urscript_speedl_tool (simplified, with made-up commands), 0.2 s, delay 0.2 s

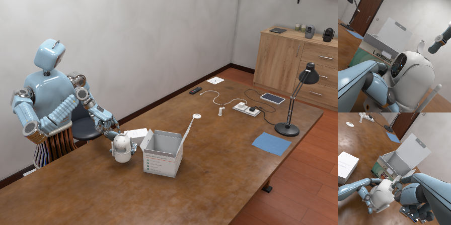R -333 934 1435, -28 96 1, 96 28 -5, 0, tips 34 119 86, 32 167 127, 6 62 69, -9 58 62, -22 58 57. L -251 1093 1451, -7 31 -95, -100 1 7, 104, tips 16 -26 126, 24 -147 126, 6 -147 126, -11 -145 121, -27 -138 106. Camera 1195, 1 50 87, 100 -2 0

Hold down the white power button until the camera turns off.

right: speedl(in_tool([0.003, 0.010, 0.035, 0.02, 0.00, 0.01]), a=5)
right: rq_move(255)
right: set_thumb([0.000, 0.000, 0.000])
right: set_index([0.000, 0.000, 0.000])
right: set_middle([0.000, 0.000, 0.000])
right: set_ring([0.000, 0.000, 0.000])
right: set_little([0.000, 0.000, 0.000])
left: speedl(in_tool([0.000, 0.000, 0.000, 0.00, 0.00, 0.00]), a=5)
left: rq_move(43)
left: set_thumb([0.000, 0.000, 0.000])
left: set_index([0.000, 0.000, 0.000])
left: set_middle([0.000, 0.000, 0.000])
left: set_ring([0.000, 0.000, 0.000])
left: set_little([0.000, 0.000, 0.000])
